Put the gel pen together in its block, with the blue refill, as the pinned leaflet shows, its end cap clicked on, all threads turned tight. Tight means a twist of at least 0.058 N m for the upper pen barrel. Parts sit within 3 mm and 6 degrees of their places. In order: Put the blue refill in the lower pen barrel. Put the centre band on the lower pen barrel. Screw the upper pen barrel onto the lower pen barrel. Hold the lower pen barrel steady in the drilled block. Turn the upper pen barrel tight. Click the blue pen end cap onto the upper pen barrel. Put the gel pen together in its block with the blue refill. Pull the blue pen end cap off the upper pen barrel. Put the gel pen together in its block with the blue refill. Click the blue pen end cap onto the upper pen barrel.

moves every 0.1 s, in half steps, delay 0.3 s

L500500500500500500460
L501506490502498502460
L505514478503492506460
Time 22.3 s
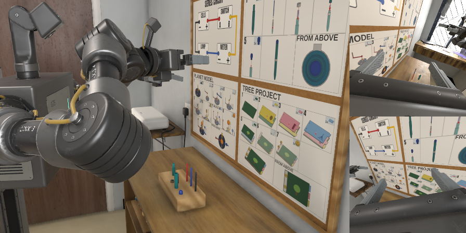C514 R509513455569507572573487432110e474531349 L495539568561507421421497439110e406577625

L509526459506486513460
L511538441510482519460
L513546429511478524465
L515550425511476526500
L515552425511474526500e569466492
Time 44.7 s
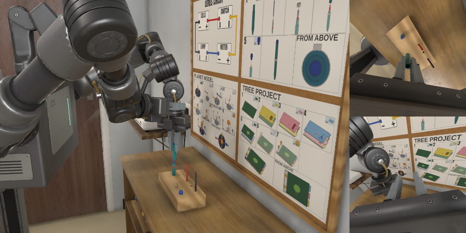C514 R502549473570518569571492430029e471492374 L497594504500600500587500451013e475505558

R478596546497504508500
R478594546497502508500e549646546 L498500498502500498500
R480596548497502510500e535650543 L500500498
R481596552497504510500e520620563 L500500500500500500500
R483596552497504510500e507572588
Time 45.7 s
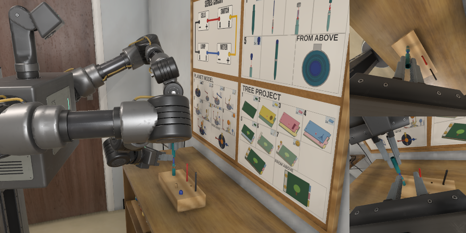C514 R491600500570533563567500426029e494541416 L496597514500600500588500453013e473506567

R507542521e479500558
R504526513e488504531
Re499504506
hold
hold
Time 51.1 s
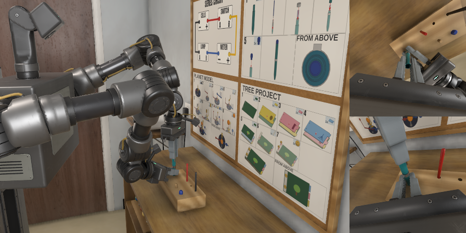C514 R498620516570535563567500426012e483533451 L496605514500600500447500415013e474507564

L500502500500602500500e495482489
L498502498500602500500
L498500498500602500500
L498500500500596500500e500500498
L500500500500574500500e503510506
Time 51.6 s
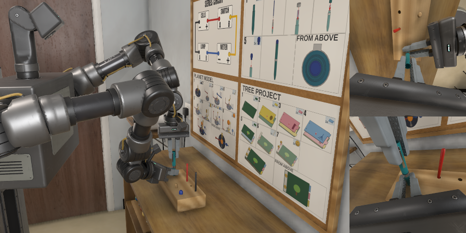C514 R498620516570535563567500426012e483533451 L497605514500600500400500494013e472503562

L500502500500548502500
L500502500500536502500
L500500498500534500500
L498500498500534500500
L498500500500538500500
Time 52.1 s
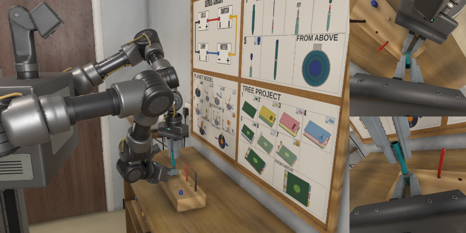C514 R498620516570535563567500426012e482533451 L496605514500600500423500564013e472502561

L498502500500560500500
L500502500500578500512
L500500500500554500500
L498500500500508500500
L500500500500452500500
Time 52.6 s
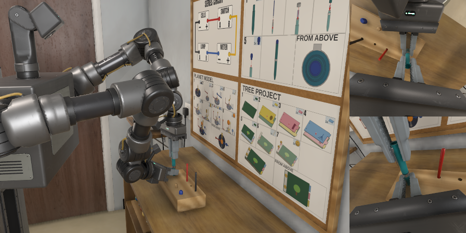C514 R498620516570534563567500426012e482533452 L496605514500600500454500589013e472501561

L500500500500410500500
L500500500500390500500e503510506
L500500500500386500500
L500498498500388500500
L500500500500388500500
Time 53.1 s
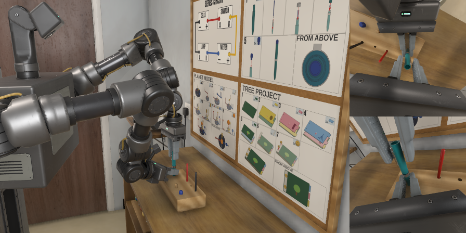C514 R498620516570534563567500426012e483533451 L496605514500600500445500584025e472502561

L500500500500388500500
L500500500500388500500e503510506
L500500500500386500500
L500500500500388500500
L500500500500390500500
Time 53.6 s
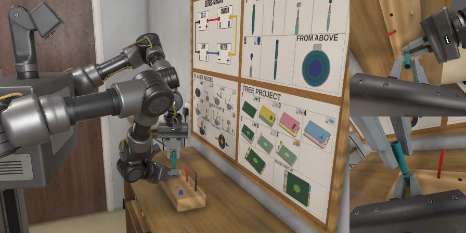C514 R498620516570535563567500426012e483533451 L496605514500600500400500494025e474506564

L500500500500388500500e503512504
L500500500500386500500
L500500498500388500500
L498500500500388500500e501508504
L500500500500394500500
